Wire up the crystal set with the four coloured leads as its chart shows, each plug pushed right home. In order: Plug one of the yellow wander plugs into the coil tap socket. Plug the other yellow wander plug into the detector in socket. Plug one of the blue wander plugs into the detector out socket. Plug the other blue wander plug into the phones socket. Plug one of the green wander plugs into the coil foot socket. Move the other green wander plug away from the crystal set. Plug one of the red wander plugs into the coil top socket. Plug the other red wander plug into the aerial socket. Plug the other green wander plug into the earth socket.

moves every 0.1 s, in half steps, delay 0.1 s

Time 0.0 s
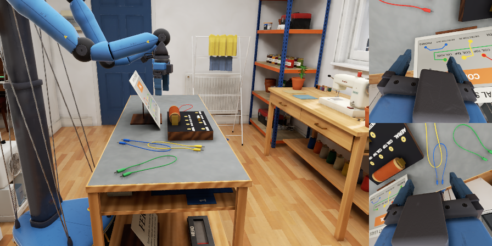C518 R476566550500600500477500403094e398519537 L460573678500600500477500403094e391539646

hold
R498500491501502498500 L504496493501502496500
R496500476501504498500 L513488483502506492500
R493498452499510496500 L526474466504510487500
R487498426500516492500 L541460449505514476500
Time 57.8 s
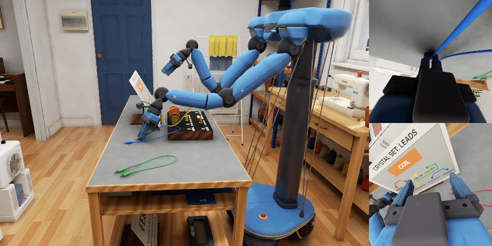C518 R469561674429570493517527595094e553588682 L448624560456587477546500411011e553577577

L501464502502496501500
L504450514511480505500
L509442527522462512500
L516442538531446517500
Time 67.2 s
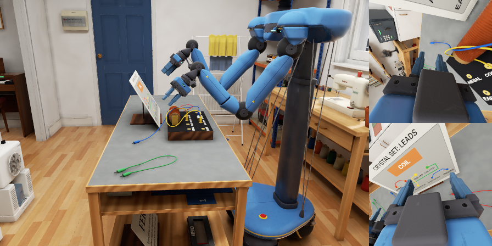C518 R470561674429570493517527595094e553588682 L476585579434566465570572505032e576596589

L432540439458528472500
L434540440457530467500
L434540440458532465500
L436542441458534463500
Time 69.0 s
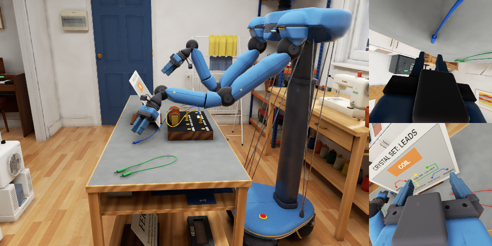C518 R470561674429570493517527595094e553588682 L444613549451569448573500431032e553576581

L504530499497498503500
L504540499497498503500
L502542501
L500536500
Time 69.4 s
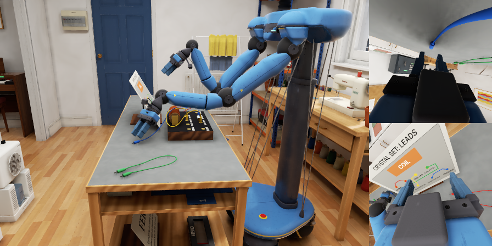C518 R470561674429570493517527595094e553588682 L444619549450567446573500432032e554577581

L500522500
L500508500
hold
hold
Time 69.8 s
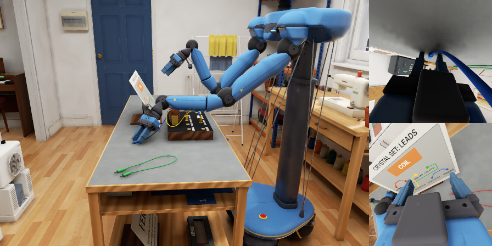C518 R470561674429570493517527595094e553588682 L444624549450567446573500432032e553577581

L500500500500500500468
hold
hold
hold
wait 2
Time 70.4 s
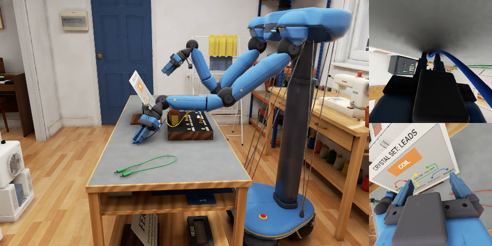C518 R470561674429570493517527595094e553588682 L444624549450567446573500432011e553577581

hold
hold
hold
hold
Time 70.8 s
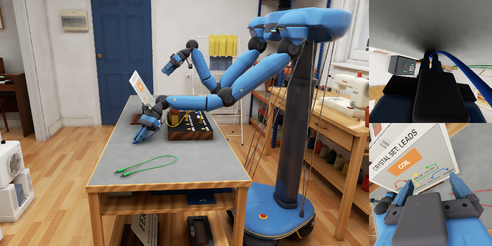C518 R470561674429570493517527595094e553588682 L444624549450567446573500432010e553577581

hold
hold
L500482500
L501460502501498502500
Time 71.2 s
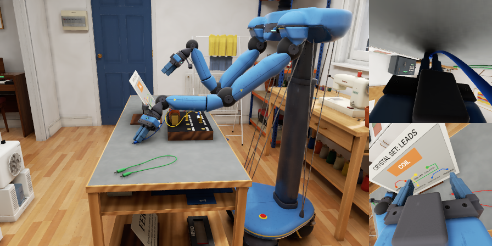C518 R470561674429570493517527595094e553588682 L444622549450567446573500432010e554577581

L506438514510492509500
L514424533520484518500
L526426557532476528500
L532438578542472535500
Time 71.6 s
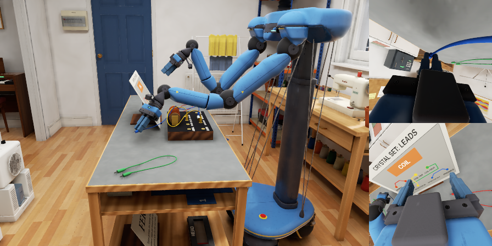C518 R469561674429570493517527595094e553588682 L446609554447568449578515439010e556580582

L538448587548470536500
L543456591551472533500
L547462592552476529500
L549464593551478527500
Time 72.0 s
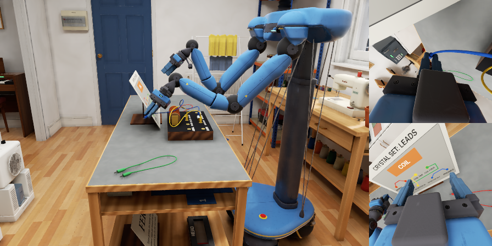C518 R470561674429570493517527595094e553588682 L456598573439570463579553469010e564587587

L553466594552482523500
L555470594551484516500
L559474593551484512500
L561474594551486510500
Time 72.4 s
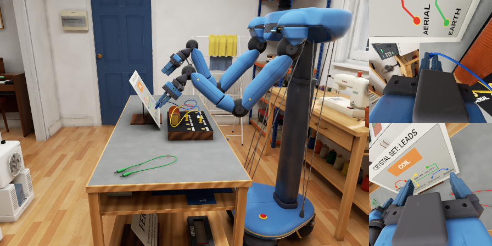C518 R470561674429570493517527595094e553588682 L469590596431571483570570509010e574594592

L565476593552486506500
L568480590553486502500
L574484585552486500500
L579486582551484496500
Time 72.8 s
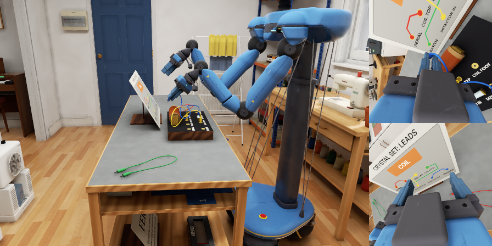C518 R470561674429570493517527595094e553588682 L485585615430571504565562543010e582598595

L584490579553482490500
L587494574554480486500
L591502567555478482500
L594514559554476478500
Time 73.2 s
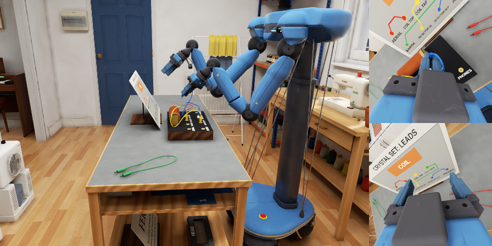C518 R470561674429570493517527595094e553588682 L502584630434572520562538569010e588601596

L586534549548476476500
L574552539539478478500
L545562523525486484500
L518562509510494493500
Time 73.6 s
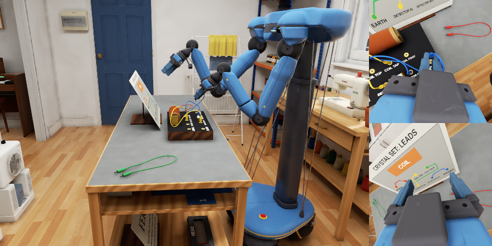C518 R470561674429570493517527595094e553588682 L520594639441574534551501586010e604607592

L504556501
L500546500
L500528500
L500512500
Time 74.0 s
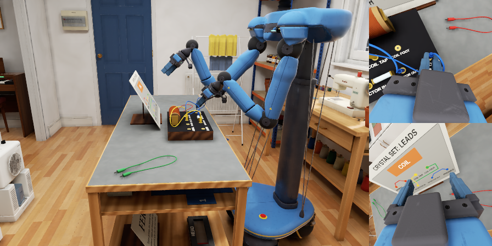C518 R470561674429570493517527595094e553588682 L520604640442574534550500587010e609608589

hold
hold
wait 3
L500504500
L500510500
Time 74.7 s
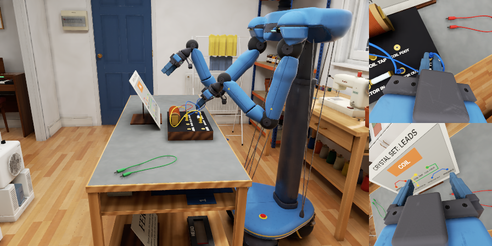C518 R470561674429570493517527595094e553588682 L520605640442574534550500586010e611608588

L500514500
L502514501
L502512501
L500510500
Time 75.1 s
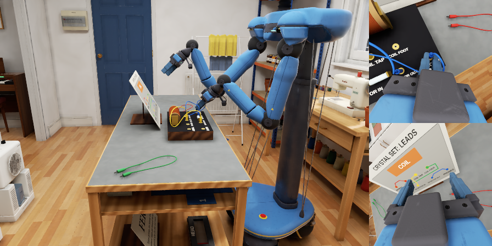C518 R470561674429570493517527595094e553588682 L520608640442574534550500586010e612608587

hold
hold
hold
L500512500
L500518500
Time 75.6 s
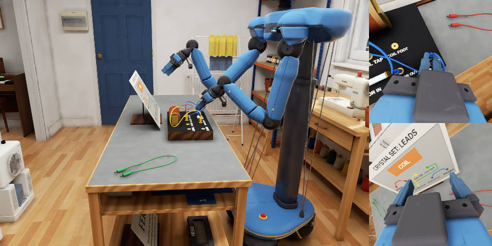C518 R470561674429570493517527595094e553588682 L520608640441574534550500586010e613608587

L502522501
L502524499
L502528499
L501528498497500495500
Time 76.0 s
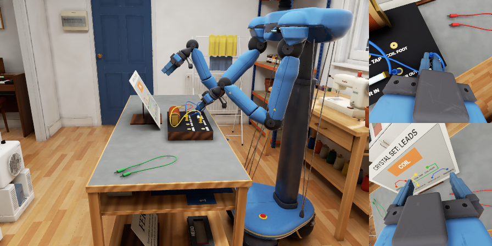C518 R470561674429570493517527595094e554588682 L520610640440572535550500587010e615609586

L502524499
L502522499
L502514499
L502506499496500493514
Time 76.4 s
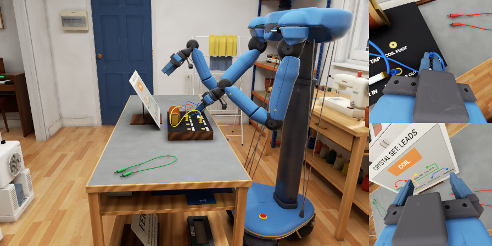C518 R470561674429570493517527595094e554588682 L520611640439572535550500587010e615609585

L502504499
L502502499
hold
hold
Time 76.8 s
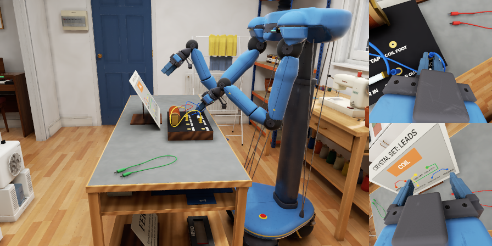C518 R470561674429570493517527595094e553588682 L520611639441574534550500587024e614609586

hold
hold
hold
L510482494
L522462487
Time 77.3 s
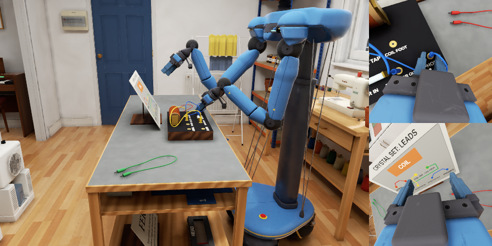C518 R470561674429570493517527595094e553588682 L520611639442574533550500587024e614609586

L534440482
L543426479
L540430484
L530448488
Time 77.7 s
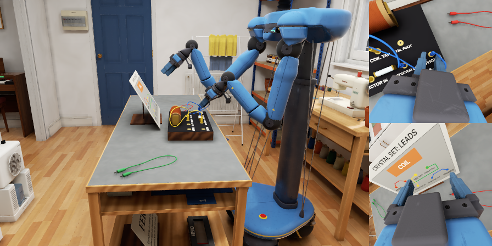C518 R469561674429570493517527595094e553588682 L527598635442574533550500587024e612608587

L514478494
hold
hold
hold
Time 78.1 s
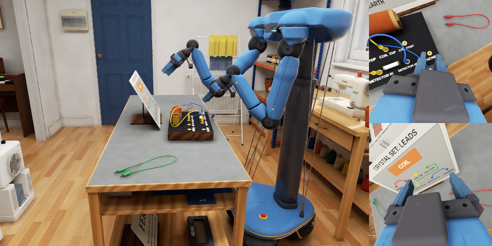C518 R470561674429570493517527595094e554588682 L530594634442574533550500587024e612608587

hold
hold
R503500503 L502498501502500501500
R507504512500502500500 L499494504509492496500
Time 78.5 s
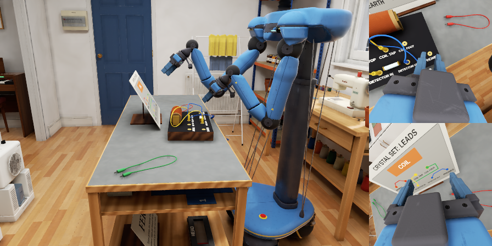C518 R470561674429570493517527595094e554588682 L530594634442574534550500587024e612608587

R517508528500506500500 L498490508518480488510
R532512550499512502500 L500484516533464480500
R545518571499516504500 L500480523545452471500
R554522581501518504500 L501482525549446466500
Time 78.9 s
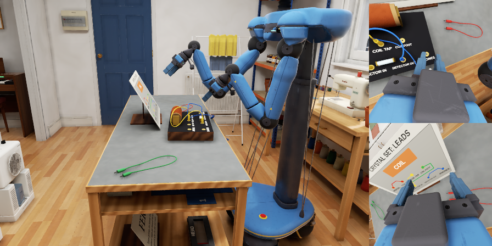C518 R474563680428570496522527594094e557590685 L529592636443574535535483592024e609608589

R556522584501518502500 L504486524549444464500
R554520581499518502500 L506492522548444461500
R551520578499518502500 L507500519545444458500
R545518569501516502500 L508508517543442456500
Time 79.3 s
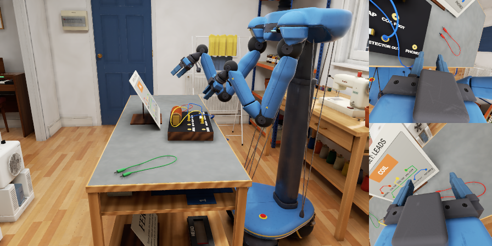C518 R487568700426567507535528589094e570599693 L530589642448576540480444580034e603606593

R540514557501514502500 L512514516540440455500
R529510539501510502500 L515520513536440454500
R516506523500506500500 L516526511534438451500
R507502510 L518530509532436451500
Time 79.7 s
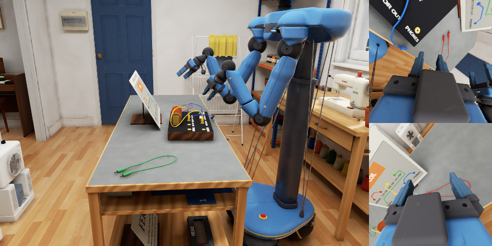C518 R495571711426566514542529586094e576602695 L533592645456580541435440547034e602606594

L519534507528436452500
L521538506524436451500
L524540505520436450500
L525540501517438453500
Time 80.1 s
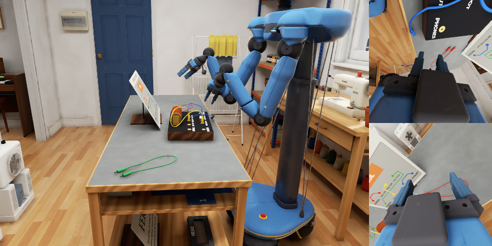C518 R496571712427566514543529586094e577602695 L538600646469587539405471489034e603606593

L523540500513444460500
L515536498508460471500
L509530498502478484500
L504520499502490494500
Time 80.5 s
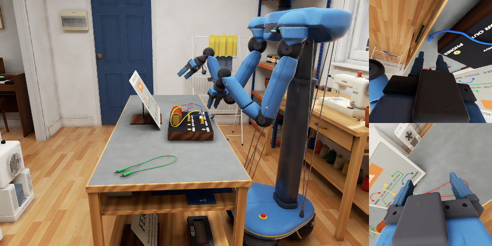C518 R496571712427566514543528586094e577602695 L542609646479591537411498454034e606607592

L502510501
L500502500500500500500
L500500500
hold
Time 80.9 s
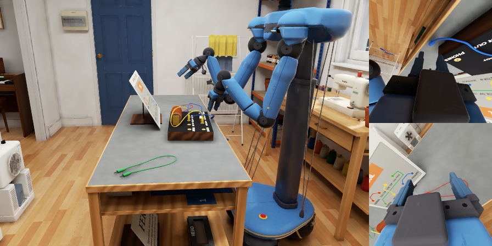C518 R496571712427566514543528586094e577602695 L542611646480591537412500452034e607607591

hold
hold
L502512501500510500497
L502528501502520501500
L502542499502522501500
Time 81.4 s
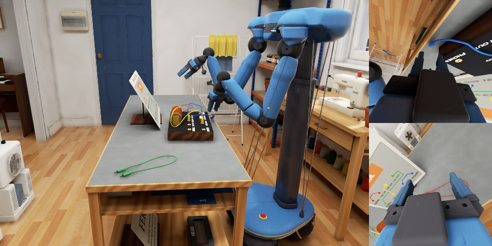C518 R496571712427566514543529586094e577602695 L542614646482590539409500459034e608608590

L504548499502518501500
L502550501501510498500
L497528503501504498500
L500512500
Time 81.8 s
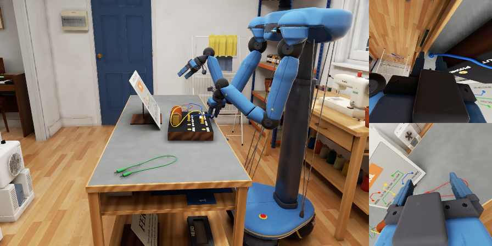C518 R496571712427566514543528586094e577602695 L542622647485590541406500467031e612608587

hold
hold
L500498500500500500469
hold
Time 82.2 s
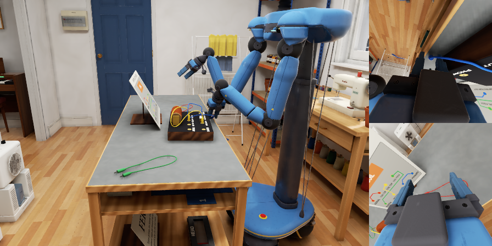C518 R496571712427566514543529586094e577602696 L543623646486590541406500467031e612608587

hold
hold
hold
hold
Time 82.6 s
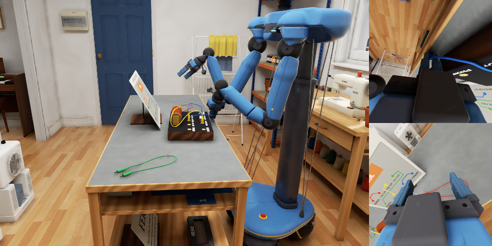C518 R496571712427566514543529586094e577602695 L543623646486590541406500467011e612608587

hold
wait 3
L502482501
L504462501499502502500
L515446504494516513500
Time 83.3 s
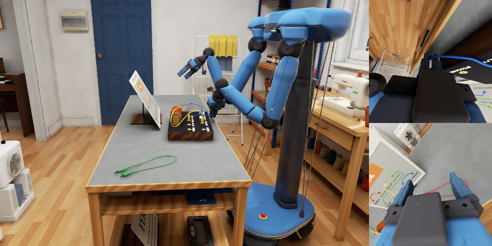C518 R496571712427566514543528586094e577602695 L543619647485590541405499467011e610608588

L526436511491534525500
L525444513486552536500
L515458514481564545500
L495466511478568548500
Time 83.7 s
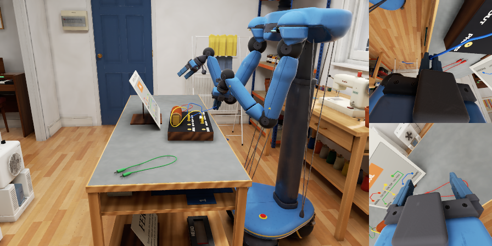C518 R496571712427566514543529586094e577602695 L547607649476589539404472505011e610608591

L476470506475568545500
L460472501471568544500
L453474497468568541500
L448474492466568540500
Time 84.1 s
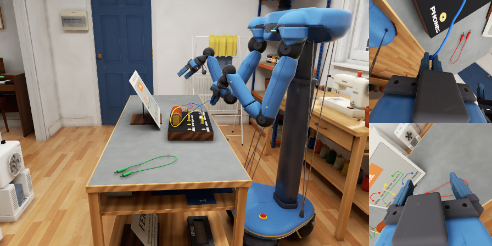C518 R496571712427566514543528586094e577602695 L541601650467587537429452551011e607607593

L448476486464568540500
L452478478463568537500
L457478476463568537500
L462482473461568537500
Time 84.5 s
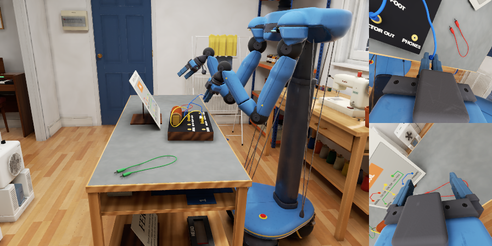C518 R496571712427566514543529586094e577602695 L529596646459585532488460591011e599604597

L469486471459568534500
L479490469459566534500
L491500473462560531500
L497522481473540522500
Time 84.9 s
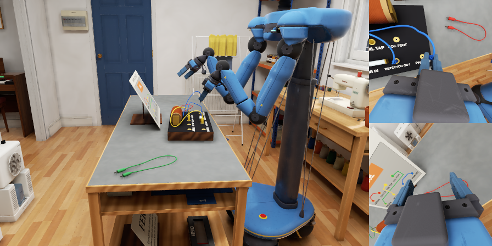C518 R496571712427566514543529586094e577602695 L524594640453583529537488592011e597604596

L501542490487520511500
L503546497495508505500
L502540499
L500526500
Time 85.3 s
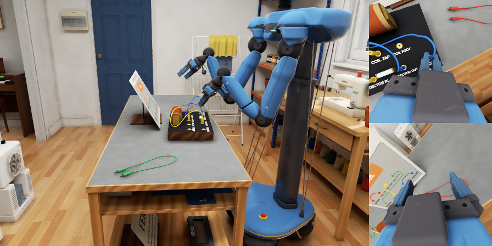C518 R496571712427566514543528586094e577602695 L524602638450582528550500587011e604607592

L500512500
hold
hold
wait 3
L502504501
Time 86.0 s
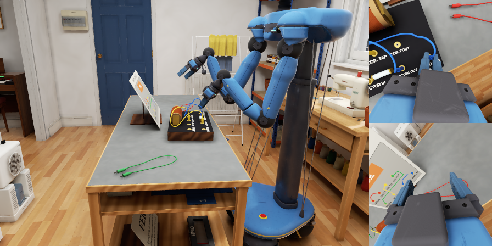C518 R496571712427566514543528586094e577602695 L524605638451582528550500587011e607607590

L502510501
L502514501
L502514501
L500514500
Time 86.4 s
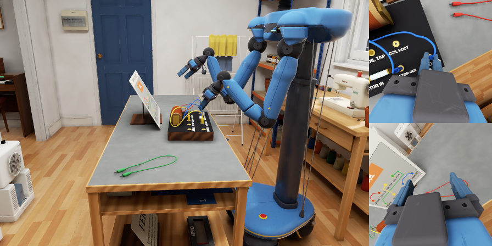C518 R496571712427566514543528586094e577602695 L524608638451582528550500587011e609608589

L500510500
L500508500
L502506501
hold
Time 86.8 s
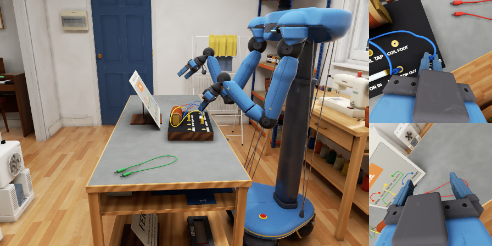C518 R496571712427566514543528586094e577602695 L524609638450582528550500587011e609608589

hold
L502510501
L502518499
L502522499
L502522499
L502526499
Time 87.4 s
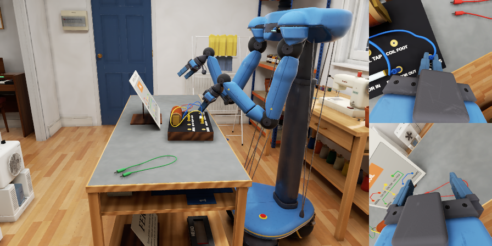C518 R496571712427566514543529586094e577602695 L524610638449581529550500587011e611608588

L502530499
L502530499
hold
R498500499 L502514499
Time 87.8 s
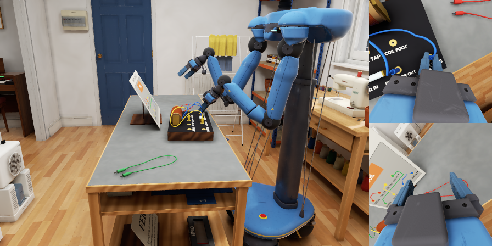C518 R496571712427566514543529586094e577602695 L524611638448580529550500587011e612608587

L502506499497500495514
L502502499
hold
hold
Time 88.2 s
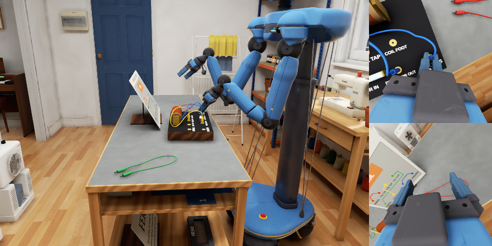C518 R495571712427566514543528586094e577602695 L524611638449581529550501587013e611608588

L500498500
hold
hold
hold
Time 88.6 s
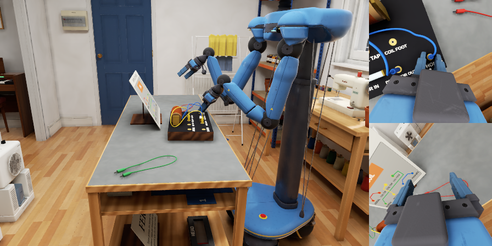C518 R496571712427566514543529586094e577602695 L524612638450582528550500587025e611608588

hold
L510480494
L519458491
L527436485
L534424481
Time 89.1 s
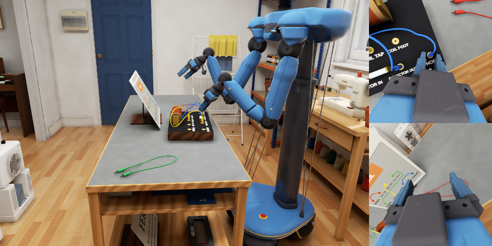C518 R496571712427566514543528586094e577602695 L527605636450582528550500587025e609608589

L530438483
L520458489
L510480494
hold
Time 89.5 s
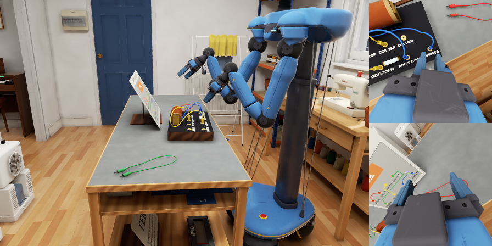C518 R496571712427566514543529586094e577602695 L532593633450582529550500587025e606607591

hold
hold
hold
L489492489502496501500
L474482474503492503500
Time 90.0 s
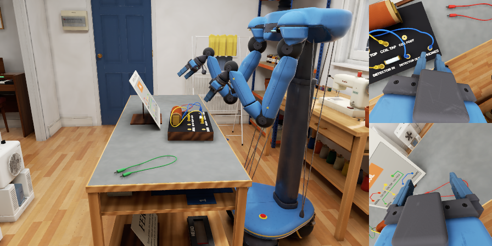C518 R496571712427566514543529586094e577602695 L532593633450582528550500587025e606607591

L458472451502484507500
L445466431504476509500
L444466418504474509500
L448470411502474509500
